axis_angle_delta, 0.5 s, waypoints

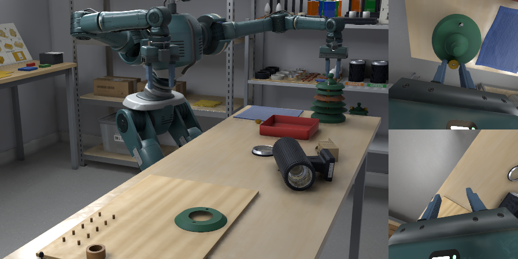R 443 -418 1005, 0 0 -100, 32 95 0, 60. L 514 468 934, 1 0 -100, -94 -34 -1, 30. Base. Camera 1707 -1483 1311, -70 67 -27, 69 72 -1

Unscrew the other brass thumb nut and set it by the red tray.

right position: 0.0 0.0 0.0
left position: 0.1 0.0 0.0; rotation: 0.01 -0.01 -1.00 68.3
base: 0.0 0.0 0.0
